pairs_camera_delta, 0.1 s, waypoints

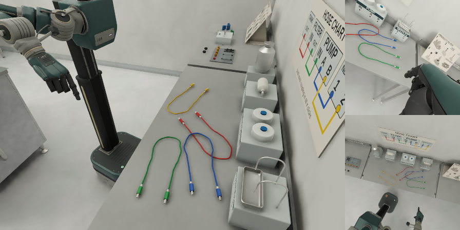R -365 -78 706, 2 77 64, 86 32 -40, 72, tips 15 -12 123, 15 105 124, 6 44 74, -10 40 67, -21 39 63. Base. Camera 687, -2 -77 -64

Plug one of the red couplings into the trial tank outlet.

position x=+0 y=+0 z=+0 rotation rx=-0.1 ry=+0.0 rz=+0.0 grip=-1 thumb thumb_x=+0 thumb_y=+0 thumb_z=+0 index index_x=+0 index_y=+0 index_z=+1 middle middle_x=+0 middle_y=+0 middle_z=+0 ring ring_x=+0 ring_y=+0 ring_z=-2 little little_x=+1 little_y=+0 little_z=-2 | base forward=+1 left=+2 turn_left=+0.1
